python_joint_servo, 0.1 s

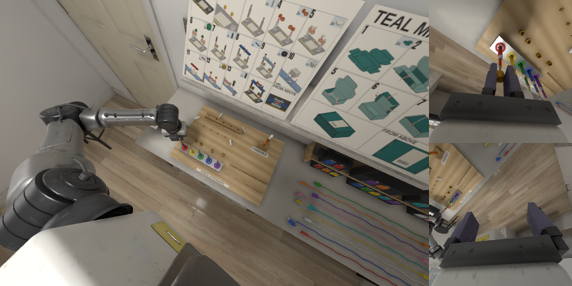R joints 114 73 -72 130 -55 115 -90, 300 -330 596, 0 0 -100, -39 -92 0, 94. L joints 12 66 -37 131 57 -89 89, 324 333 192, 0 1 -100, 61 -79 0, 16. Torso joints 550. Base. Head 37 69. Camera 205 34 813, 29 22 -93, 60 -80 0
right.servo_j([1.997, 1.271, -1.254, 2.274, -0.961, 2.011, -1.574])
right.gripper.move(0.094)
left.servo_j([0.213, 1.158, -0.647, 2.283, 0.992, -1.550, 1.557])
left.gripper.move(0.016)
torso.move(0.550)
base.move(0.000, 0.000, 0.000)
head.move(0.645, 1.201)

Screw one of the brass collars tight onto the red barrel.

left.servo_j([0.212, 1.150, -0.651, 2.277, 0.984, -1.549, 1.556])
left.gripper.move(0.000)
